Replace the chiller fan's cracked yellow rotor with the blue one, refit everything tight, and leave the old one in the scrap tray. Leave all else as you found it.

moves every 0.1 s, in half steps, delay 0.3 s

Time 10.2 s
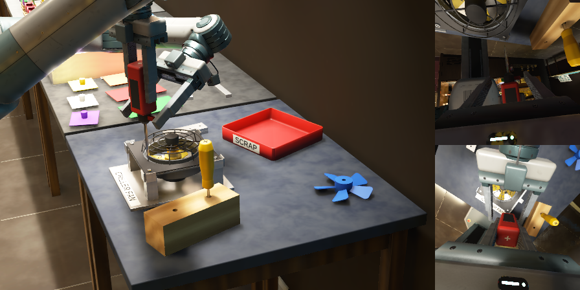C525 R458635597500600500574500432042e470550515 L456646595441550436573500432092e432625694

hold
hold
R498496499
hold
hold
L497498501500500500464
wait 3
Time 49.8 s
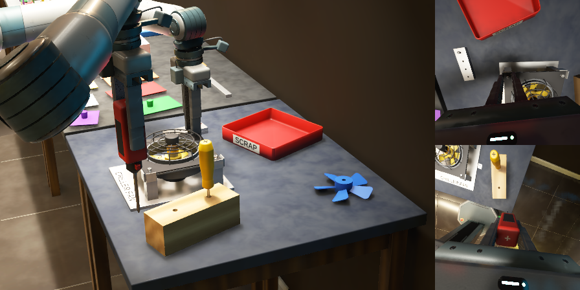C525 R460630530500600500550500414042e445573447 L481677647500600500546500411023e422614708

hold
hold
hold
hold
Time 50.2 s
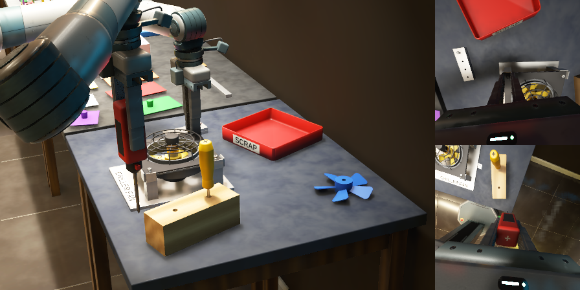C525 R461630530500600500550500414042e445573447 L481677647500600500546500411009e422614708

hold
L499492502500484500500e504490498
L497484501500472500500
L497462501500472500500
L496444507
L494442534500498500500
L489454568500506500500
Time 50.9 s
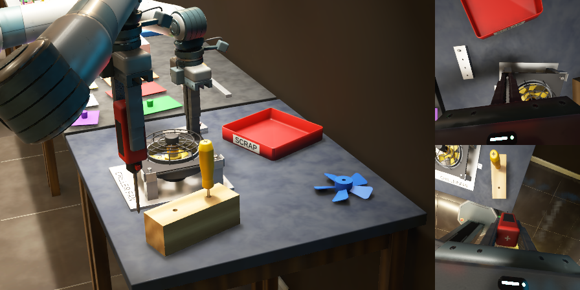C525 R460630530500600500550500414042e445574447 L481676647500600500552500415008e422612708

L488480598500508500500
L487504611500510500500
L486524613500510500500
L487534611500510500500e444520550
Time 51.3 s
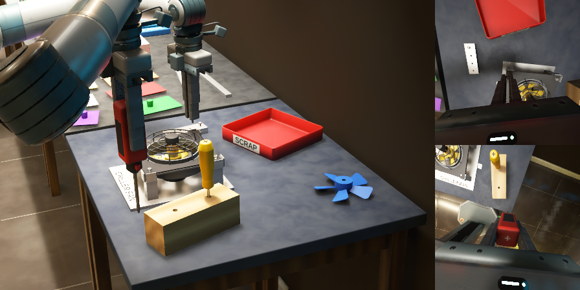C525 R461630529500600500550500414042e445574447 L481668651500600500557500418008e420608710

L486542608500510500500e444520546
L486550604501510498500e450520540
L488558586501510498500
L491558565501508498500
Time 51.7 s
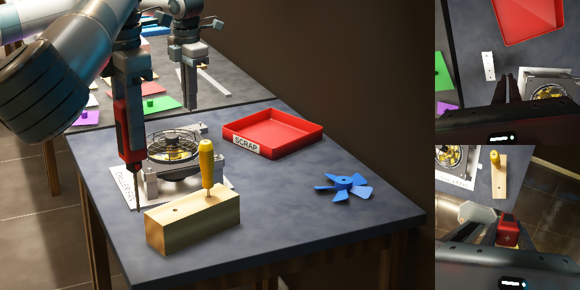C525 R461630530500600500550500414042e445574447 L479670670500600500552500415008e410610720

L494554536
L497546517
L498534503
L497524501
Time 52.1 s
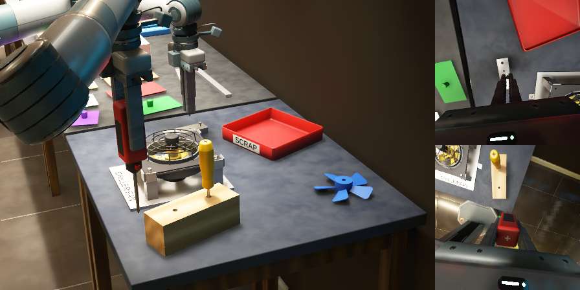C525 R460630530500600500550500414042e445574447 L477679685500600500547500412008e402614726

L497514501
hold
hold
hold
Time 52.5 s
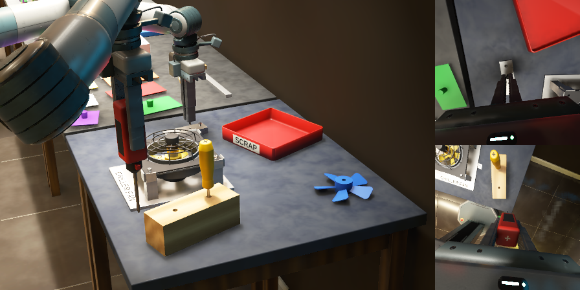C525 R461630530500600500550500414042e445574447 L477686687500600500546500411008e401618726

L498498499
L498502499
L498508499
L497512501
L497514501
L497514501
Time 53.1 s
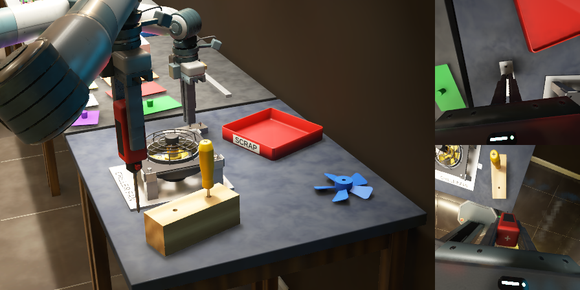C525 R460630530500600500550500414042e445574447 L477687687500600500546500411008e401618726

L497514501
hold
L497498501
hold
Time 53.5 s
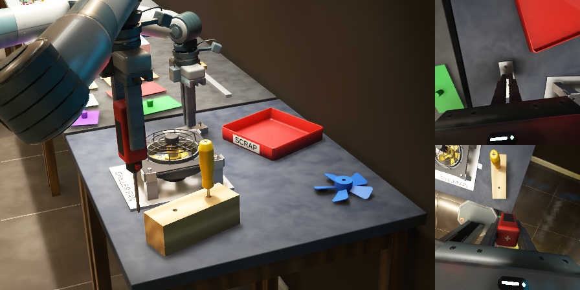C525 R460630530500600500550500414042e445574447 L477690687500600500546500411008e401620726

hold
hold
hold
hold
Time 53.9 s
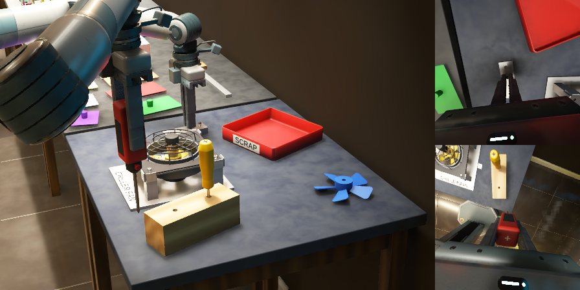C525 R460630530500600500550500414042e445574447 L477690687500600500546500411008e401620726

L498498499500500500515
hold
hold
L499498502
hold
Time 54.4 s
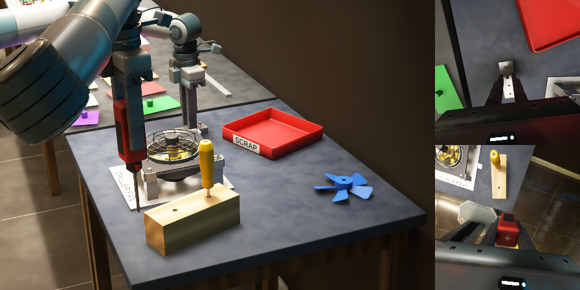C525 R460630530500600500550500414042e445574447 L477690687500600500546500411023e401620726

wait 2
L498496499
L498480499
L496460495
L491440469
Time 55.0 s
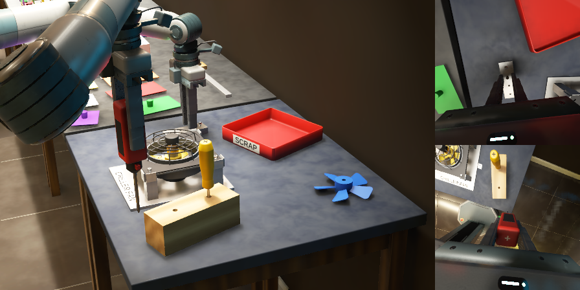C525 R460630530500600500550500414042e445574447 L477690687500600500546500411023e401620726

L483428436
L477430402
L473436386
L472446376e551472463
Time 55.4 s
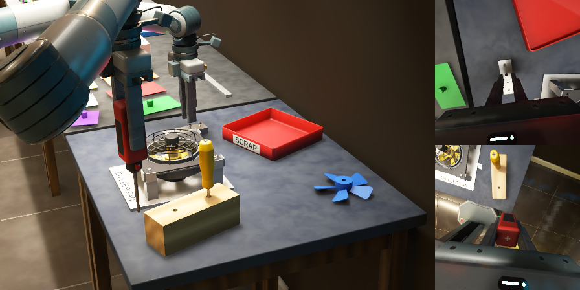C525 R460630530500600500550500414042e445574447 L477684685500600500546500411023e401618726

Re502496504 L473452371e555470456
L471458370
L469462369
L469466369
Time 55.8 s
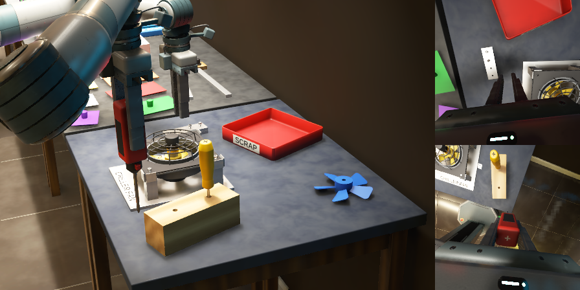C525 R461630530500600500550500414042e445574447 L473673666501600500546500411023e407613722

L470468368
L470474368
L470478365
L470484365e565480408
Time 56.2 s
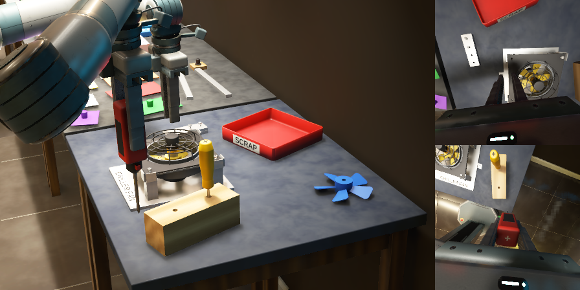C525 R461630530500600500550500414042e445574447 L468667643500600501546500411023e417608713

L470490365e562484405
L469504366
L470518372
L475540398
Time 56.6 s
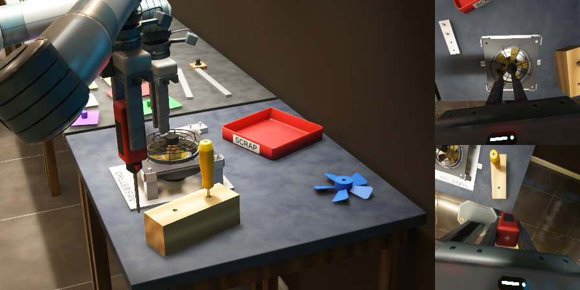C525 R461630530500600500550500414042e445574447 L464664620500600501546501411023e428605699

L482556429
L489556463
L493546484
L497532498
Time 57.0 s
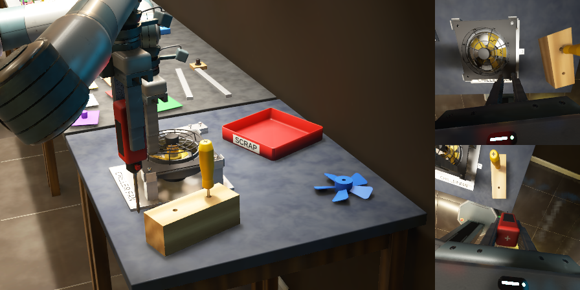C525 R461630529500600500550500414042e445574447 L459668600500600501546501411023e438605683

L497522501
hold
hold
L497500501
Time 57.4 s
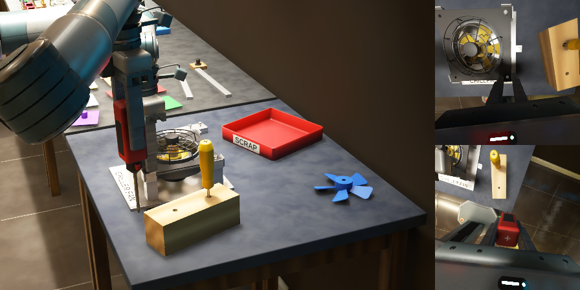C525 R461630530500600500550500414042e445574447 L459676597500600500546500411023e440611679

hold
hold
L497500501500500500478
hold
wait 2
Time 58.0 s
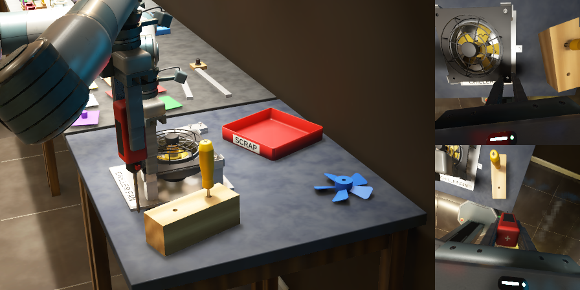C525 R461630530500600500550500414042e445574447 L459677597500600500546500411023e440612679

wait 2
L499494502500484500500
L497484501500472500500
L497462501500472500500
L498442508
L503432542500496500500
